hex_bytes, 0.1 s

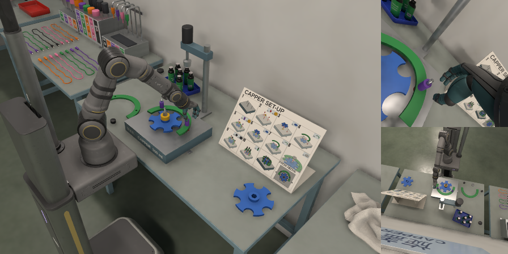R 9 932 1209, 0 100 -1, 77 0 63, 32, tips 13 17 104, 20 61 105, 5 62 105. Base. Camera 1082, 1 63 77, 100 -1 0

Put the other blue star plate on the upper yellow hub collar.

6D68138327FF8028AA8D57FF7E98007FD80C800800800800800800800
